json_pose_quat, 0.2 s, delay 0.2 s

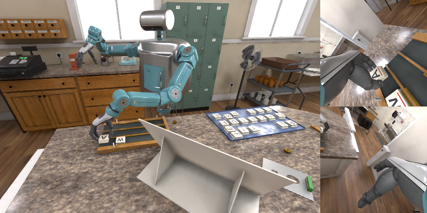R 421 -342 314, 0 0 -100, 100 0 0, 96, tips 15 -12 123, 21 106 124, 4 106 125. L 647 132 65, 10 8 -99, -76 65 -2, 39, tips 15 -19 124, 21 -73 125, 4 -74 125. Base. Camera 908 709 542, -68 -56 -48, -63 77 -1
{"right": {"position": [0.421, -0.342, 0.314], "rotation": [0.001, 0.707, 0.707, 0.001], "gripper": 0.096, "thumb": [0.015, -0.012, 0.123], "index": [0.021, 0.106, 0.124], "middle": [0.004, 0.106, 0.125]}, "left": {"position": [0.647, 0.132, 0.065], "rotation": [0.060, -0.417, 0.907, 0.015], "gripper": 0.039, "thumb": [0.015, -0.019, 0.124], "index": [0.021, -0.073, 0.125], "middle": [0.004, -0.074, 0.125]}, "base": [0.000, 0.000, 0.000]}

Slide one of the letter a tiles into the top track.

{"left": {"position": [0.643, 0.129, 0.043], "rotation": [0.054, -0.411, 0.910, 0.017], "gripper": 0.024, "thumb": [0.016, -0.030, 0.122], "index": [0.021, -0.066, 0.124], "middle": [0.004, -0.069, 0.124]}}
